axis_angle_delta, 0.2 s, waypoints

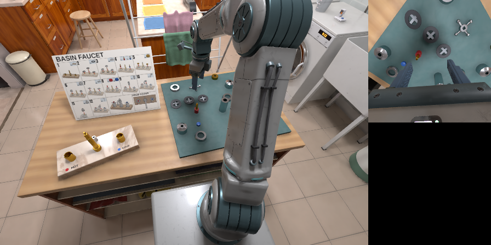R 581 -40 171, 0 0 -100, 81 -59 0, 72. Base. Camera -4 136 682, 58 -11 -80, -19 -98 0

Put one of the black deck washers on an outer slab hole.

position: 2.8 2.7 -2.1; rotation: 0.00 0.00 1.00 4.0
base: 0.0 0.0 0.0
